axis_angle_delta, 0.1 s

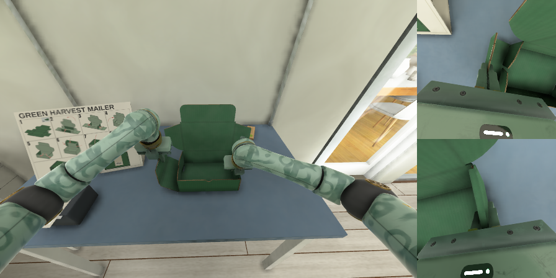R 590 -116 25, 44 1 -90, 2 -100 0, 9. L 567 190 112, 26 3 -96, 3 -100 -2, 2. Base. Head 0 39. Camera 183 0 524, 78 0 -63, 0 -100 0

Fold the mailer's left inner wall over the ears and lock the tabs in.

right position: 0.2 0.1 -1.4; rotation: 0.39 -0.91 -0.15 0.5; gripper: 0.0
left position: 0.3 -2.3 1.3; rotation: 1.00 -0.10 0.00 5.0; gripper: 0.0
base: 0.0 0.0 0.0
head: -0.2 0.1
